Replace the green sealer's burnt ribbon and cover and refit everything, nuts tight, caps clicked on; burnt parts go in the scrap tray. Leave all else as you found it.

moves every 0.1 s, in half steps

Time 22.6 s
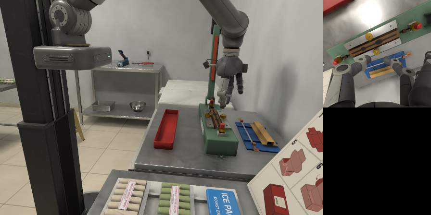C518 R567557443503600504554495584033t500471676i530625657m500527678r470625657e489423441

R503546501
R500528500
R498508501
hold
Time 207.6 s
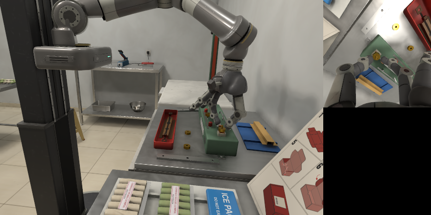C518 R555563407498600503443496582020t500477675i530623659m500520678r470625656e504453479

hold
Rm500501500
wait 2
R499502498499500498500
R500506500495500496500i500502498m500499500
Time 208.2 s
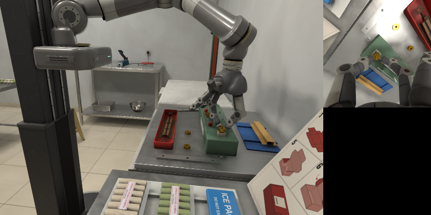C518 R555563407498600503443497582021t500477675i530623659m500522678r470625656e504453479

R500506500495472496500r500499501
R498504501496430497500t500503499i500500499m500493498r500497503
R497502499499406498500t500503500i500502498m500496500r500500501
R499500498500400500500m500496499r500499501
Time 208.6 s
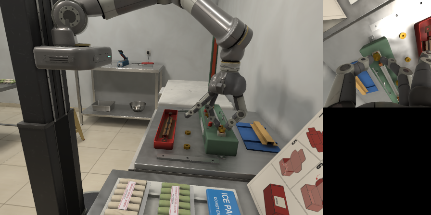C518 R555565407500600500418500557017t500478675i530620661m500518677r470624658e503448477

R500504500500426500500t500506498i500501499m500491497r500497503
R500512500500468500500t500500501i500504496m500499500r500501499
R500514500500520500500t500504499i500502498m500494499r500499500
R503514501500570500500t500507498i500499501m500489497r500496503
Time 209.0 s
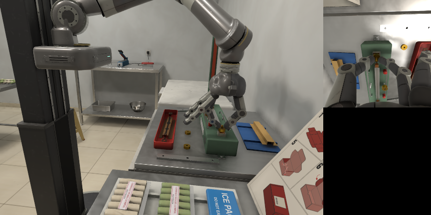C518 R554565407500600500403500524008t500481675i530619662m500513676r470622659e503445474

R503516501500596500500t500509497i500495504m500487496r500492506
R505516504500604500500t500507497i500495504m500487495r500492506
R507506505503578501500t500504498m500489496r500496503
R510490506506536503500t500498500i500503497m500497499r500504497
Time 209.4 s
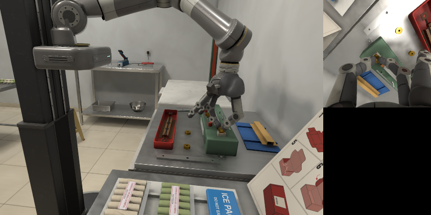C518 R553565407500600500435500576004t500485673i530614666m500513676r470615665e504453479

R509484504t500493502i500509492m500506502r500509493
R503486501501502502500t500492502i500510491m500509502r500509493
Rt500493502i500511491r500506495
R499500498
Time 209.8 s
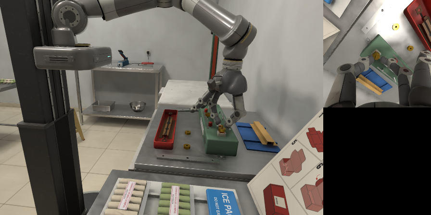C518 R555563408498600502442497581018t500478675i530619662m500520678r470624658e504452479

Ri500505496
Ri500503497
hold
hold
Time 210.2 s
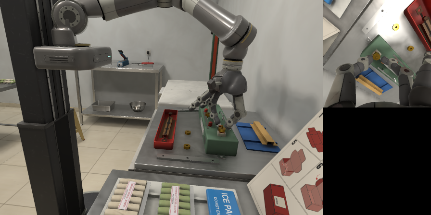C518 R555563407498600502442497581021t500477676i530624658m500521678r470625657e504452479

hold
R500504500498500496500
R500508500495494496500t500504500m500496500
R499506503496456497500t500502499i500499501m500497499r500499501
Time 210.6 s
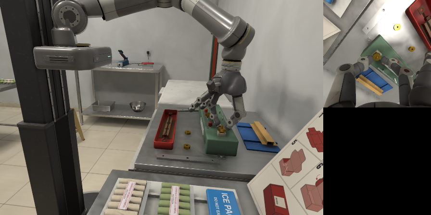C518 R555564407499600501442498581021t500477676i530625657m500521678r470625657e504452480

R498502501497416499500t500505498i500495504m500491497r500495504
R499498498500400500500t500501500i500500501m500499500r500499500e493464474
R499498498500396500500t500504499i500498502m500495498r500498502
R500500500500396500500t500500501i500503498m500502502r500503497
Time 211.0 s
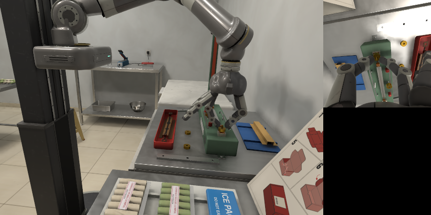C518 R554564407500600500405500531012t500480675i530622659m500515677r470622659e502445475

R500500500500396500500t500501500i500501499m500498500r500501499
R502500499500396500500t500504499i500496503m500492498r500495504
R502500499500398500500t500500501i500500499m500499500r500501499
R500498500500398500500i500502498m500504502r500502498
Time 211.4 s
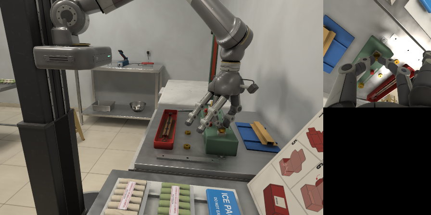C518 R555565407500600499412500453005t500483674i530621660m500511676r470621660e500437466

R500498500501396502500m500507502
R499500498501396502500m500504501
R501500497502398499500
R502500499502398499500
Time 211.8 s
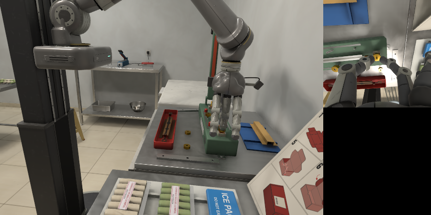C518 R555564407500600500482500402013t500481676i530624657m500517678r470624657e497432456

R500500500500396500500
R501500502500396500500
R498502501500404500500
R500506500500442500500
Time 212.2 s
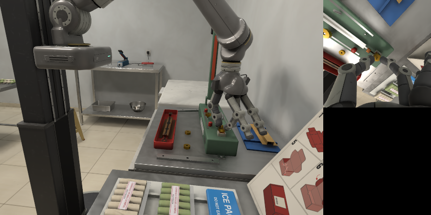C518 R555565407500600500557500418013t500481676i530624657m500517678r470624657e494428447

R500512500500490500500
R499512503500544500500
R498506501500586500500
R500510500500602500500m500499500
